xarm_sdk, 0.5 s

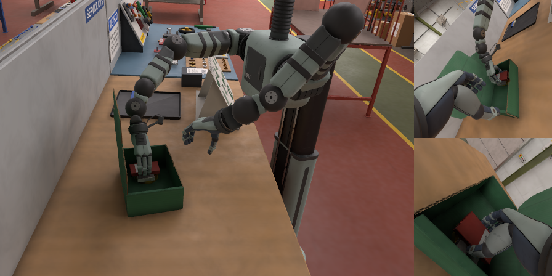R 535 92 42, 0 1 -100, 3 100 1, 51, tips 12 6 104, 17 69 106, 3 69 105, -11 69 102. L 410 271 219, 12 -16 -98, -63 75 -20, 53, tips 12 -6 105, 17 -72 105, 3 -72 105, -10 -73 102. Base. Camera 714 1106 747, -31 -81 -49, -94 32 7
right.set_servo_cartesian([534.6, 92.4, 42.0, 179.7, -0.2, 178.5])
right.set_gripper_position(536)
right.move_thumb(12.4, 5.8, 104.4)
right.move_index(17.3, 69.1, 105.5)
right.move_middle(3.3, 69.2, 105.5)
right.move_ring(-10.6, 69.1, 102.4)
left.set_servo_cartesian([410.4, 271.0, 219.3, -168.3, -0.6, -140.0])
left.set_gripper_position(558)
left.move_thumb(12.1, -6.4, 104.6)
left.move_index(17.5, -72.0, 105.4)
left.move_middle(3.5, -72.0, 104.9)
left.move_ring(-10.4, -72.8, 102.2)
base.move(0.0, 0.0, 0.0)

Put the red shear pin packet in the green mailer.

right.set_servo_cartesian([534.6, 92.4, 42.2, 179.7, -0.2, 178.5])
right.set_gripper_position(675)
right.move_thumb(12.7, -1.4, 104.4)
right.move_index(17.4, 78.9, 105.5)
right.move_middle(3.2, 77.7, 105.5)
right.move_ring(-10.7, 78.4, 102.4)
left.set_servo_cartesian([410.5, 270.9, 219.3, -168.3, -0.6, -140.0])
left.set_gripper_position(554)
left.move_thumb(13.0, -5.9, 104.3)
left.move_index(18.0, -71.4, 105.0)
left.move_middle(3.5, -72.2, 104.9)
left.move_ring(-10.4, -72.9, 102.0)
base.move(0.0, 0.1, 0.0)
